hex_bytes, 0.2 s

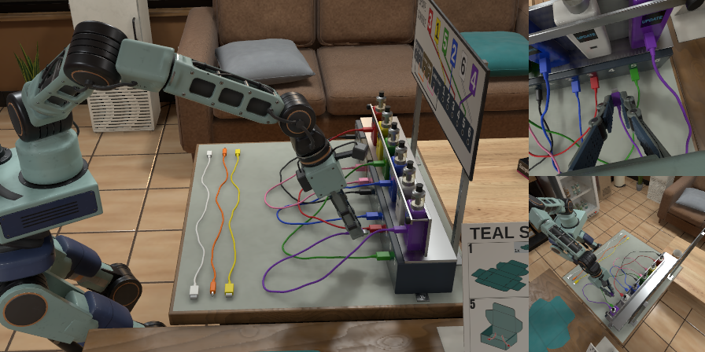R 156 760 1049, 42 91 4, 7 1 -100, 16. Base. Camera 1623, -1 52 85, 100 3 0

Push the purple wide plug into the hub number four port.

8808139167B17FA88EFF7800800800
